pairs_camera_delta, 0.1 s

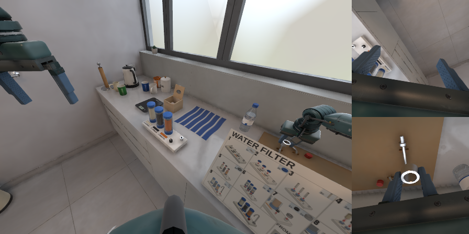R 541 125 574, 16 64 75, -79 -37 49, 33. L -321 -46 294, 0 79 62, -100 1 -1, 110. Base. Camera 599, 0 -79 -62

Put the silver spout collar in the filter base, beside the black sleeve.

R: position x=-48 y=-29 z=-8 rotation rx=+0.0 ry=-2.4 rz=-1.9 grip=-11 | L: position x=+0 y=+0 z=+0 | base forward=+0 left=+0 turn_left=+0.0
